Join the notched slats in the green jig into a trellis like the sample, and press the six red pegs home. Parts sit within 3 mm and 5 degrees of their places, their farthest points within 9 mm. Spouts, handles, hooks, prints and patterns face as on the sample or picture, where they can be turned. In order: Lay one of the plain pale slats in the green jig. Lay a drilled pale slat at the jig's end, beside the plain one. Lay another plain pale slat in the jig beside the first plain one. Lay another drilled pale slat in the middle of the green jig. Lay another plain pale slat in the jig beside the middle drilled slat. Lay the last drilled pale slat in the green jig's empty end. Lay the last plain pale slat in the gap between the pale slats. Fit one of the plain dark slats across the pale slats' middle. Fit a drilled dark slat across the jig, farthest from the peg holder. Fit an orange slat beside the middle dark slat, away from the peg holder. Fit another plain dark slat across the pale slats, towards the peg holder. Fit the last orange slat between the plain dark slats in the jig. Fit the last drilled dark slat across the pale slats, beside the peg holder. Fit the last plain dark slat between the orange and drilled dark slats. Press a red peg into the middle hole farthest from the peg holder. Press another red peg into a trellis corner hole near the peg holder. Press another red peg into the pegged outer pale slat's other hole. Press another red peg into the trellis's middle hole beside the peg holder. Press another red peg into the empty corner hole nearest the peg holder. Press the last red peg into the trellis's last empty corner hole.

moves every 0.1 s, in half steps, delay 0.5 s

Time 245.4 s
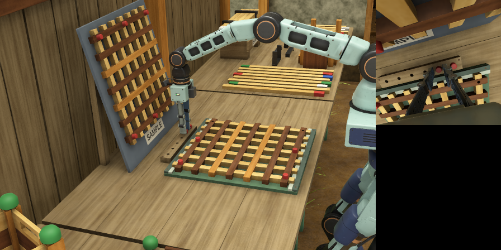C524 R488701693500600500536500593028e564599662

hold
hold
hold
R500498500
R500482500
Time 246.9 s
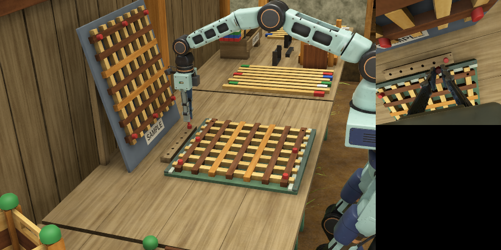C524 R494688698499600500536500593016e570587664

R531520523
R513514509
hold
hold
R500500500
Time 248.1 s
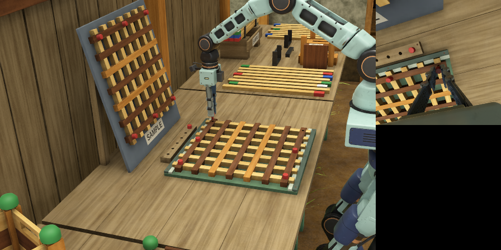C524 R515693713499600500536500593016e579578672

hold
R500504500
hold
hold
R500510500
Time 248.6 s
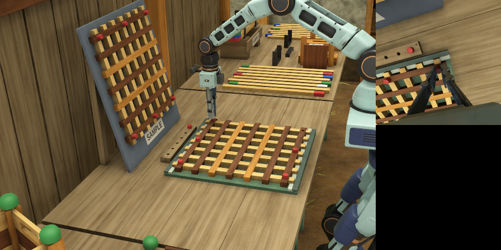C524 R515696713500600500536500593016e578580672

R500516500
R500522500
R499520497
R499522497
R499524497
hold
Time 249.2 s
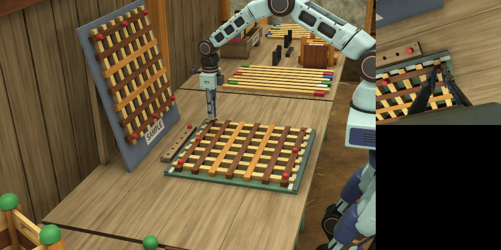C524 R515697713499600500536500593016e578581673

hold
R501510498
R501504498
R501498498
R499494497
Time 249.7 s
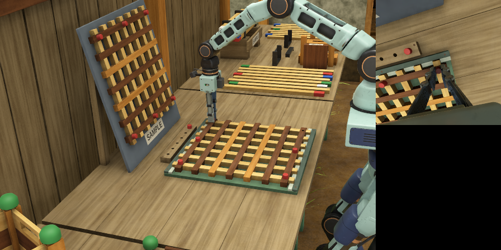C524 R515699713499600500536500593016e577582673

R500492500
R500494500
hold
hold
R500502500
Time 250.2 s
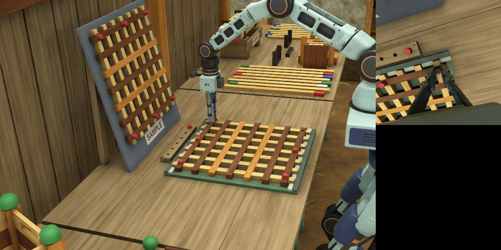C524 R515699713499600500536500593016e578581673

R500508500500500500512
hold
hold
hold
R500498500
R500484500
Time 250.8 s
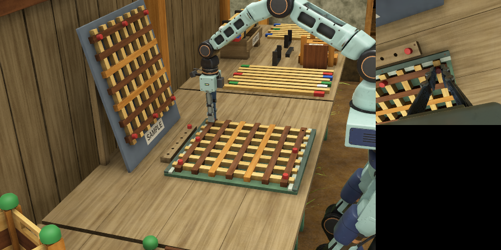C524 R515699713499600500536500593018e578582673

R498468499
R493460496
R480464490
R457478483
R435492474
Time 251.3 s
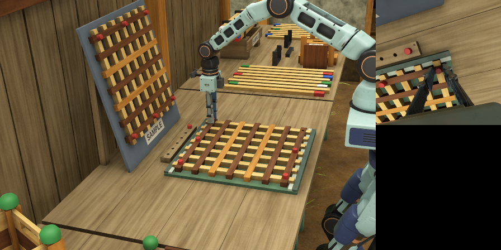C524 R515698713499600500536500593028e578581673

R422502469
R422504469
R438508475
R459510484
R479506492
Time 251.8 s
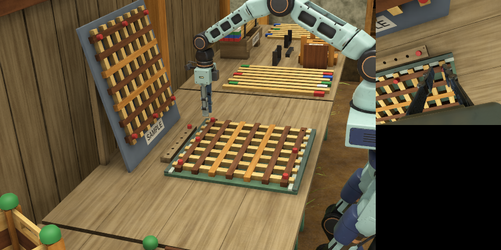C524 R506690709499600500536500593028e575582670

hold
hold
hold
R499518502
R499536502
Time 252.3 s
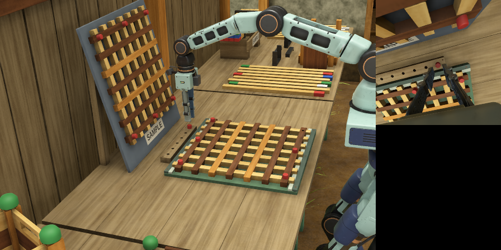C524 R492692703500600500536500593028e567596666

R501544503
R499536502
R500520500
hold
hold
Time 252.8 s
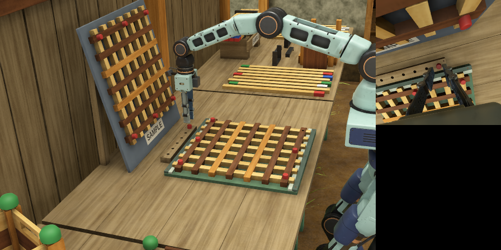C524 R492696703500600500536500593028e567598667

R500500500500500500480
hold
hold
hold
hold
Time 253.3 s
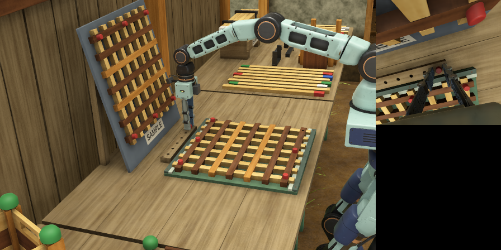C524 R492701703499600500536500593028e566600667

hold
R500496500
R500480500
R503462499
R512448499
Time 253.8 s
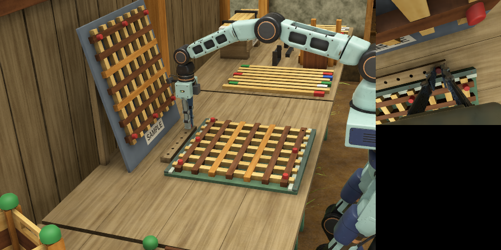C524 R491701703499600500536500593016e566601667

R524446497
R547462491
R573482484
R595494481
R605498479e557416498
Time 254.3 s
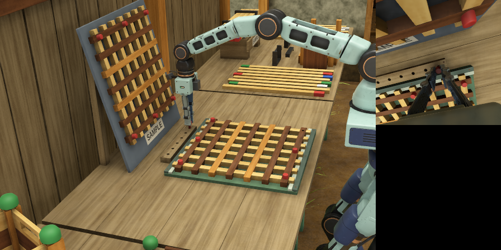C524 R492695703499600500536500593016e567598667

R608502477
R609502475
R608500477
R608500477
R610502478
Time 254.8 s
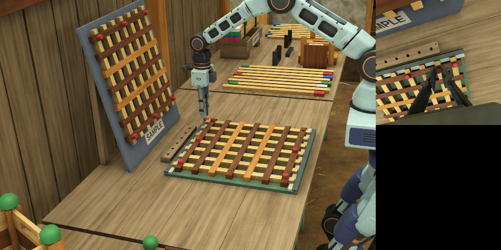C524 R513688699498600501536500593016e580571665

R608502477
R606500478
R608500477
R606500478498500499500
R606500478
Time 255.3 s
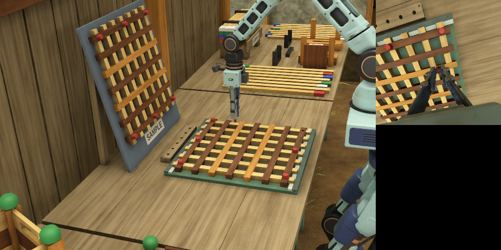C524 R543688693498600501536500593016e595555661

R606500478
R603502478
R600506479
R590510481
R566516484
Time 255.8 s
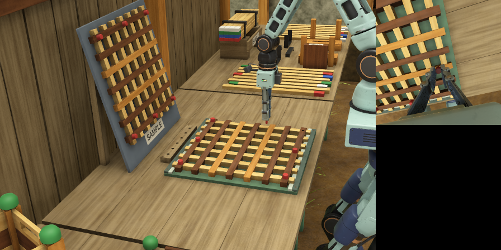C524 R572689687498600500536500593016e611544658

R544520489
R520514497
hold
hold
hold
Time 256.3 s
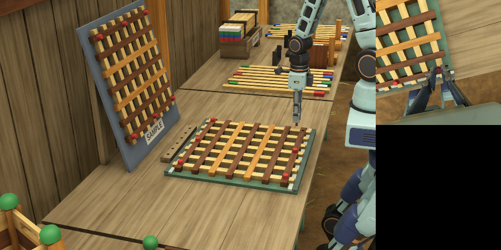C524 R597691681498600500536500593016e622540656

R500500500
hold
R500502500
R501506503
R500508504
R499510502
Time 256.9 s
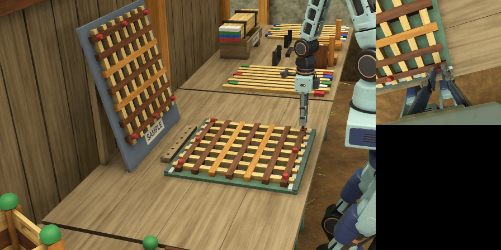C524 R599693681499600500536500593016e621541657

R498512499
R500514500
R500512500
hold
hold
hold
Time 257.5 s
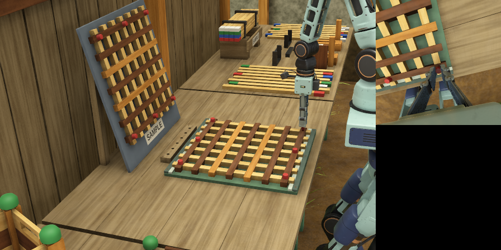C524 R599695681499600500536500593016e619542660

R500508500
R500516500
R500518500
R500516500
R500518500
R500518500
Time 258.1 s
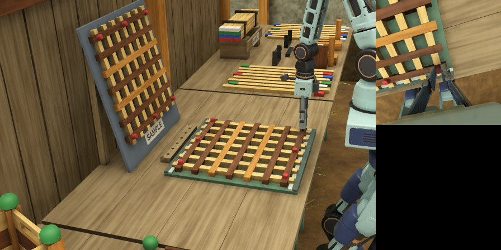C524 R599697681499600500536500593016e618543661

hold
hold
hold
R500510500
R500504500
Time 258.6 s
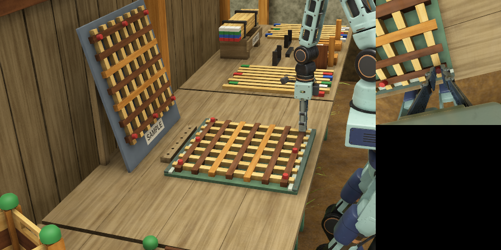C524 R599699681499600500536500593016e616545664

R500498500
R500492500
hold
hold
hold
R500504500
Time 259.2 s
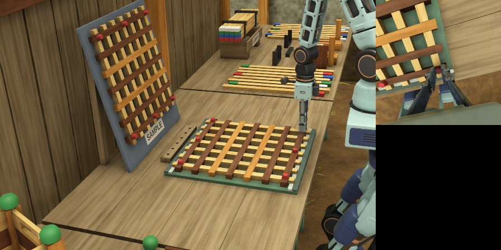C524 R599699681499600500536500593016e616545663

R500508500500500500518
R500506500
hold
hold
R500500500
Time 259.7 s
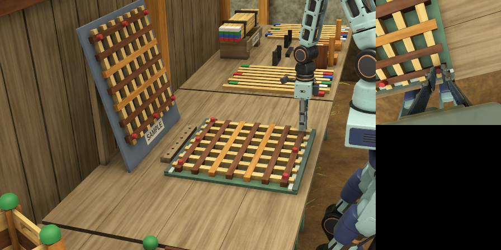C524 R599699681499600500536500593016e616545663

R500484500
R500464500
R500442500
R500424500
R502416501
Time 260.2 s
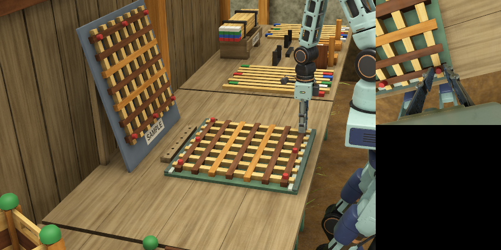C524 R599699681499600500536500593034e616545664

R502418501
R500434500
R500454500
R500478500
R500494500
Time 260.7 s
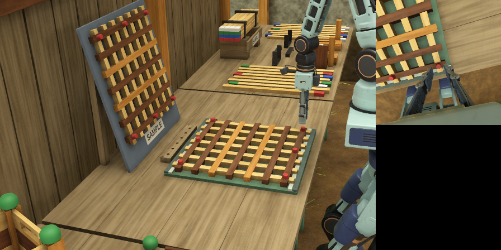C524 R599685681499600500536500593034e629536648

hold
hold
hold
hold
hold
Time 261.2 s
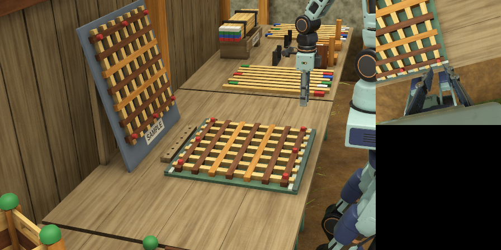C524 R600672681499600500536500593034e635533639

hold
hold
hold
hold
hold
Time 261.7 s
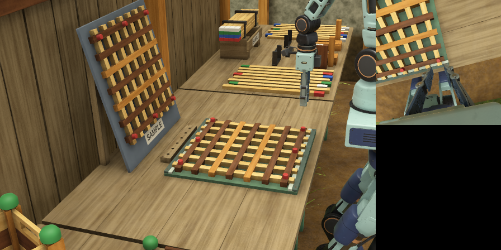C524 R600672681499600500536500593034e635533639

hold
hold
hold
hold
hold
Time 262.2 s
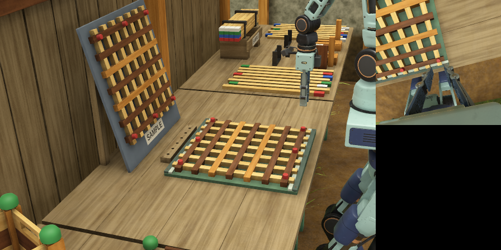C524 R600672681499600500536500593034e635533639

done
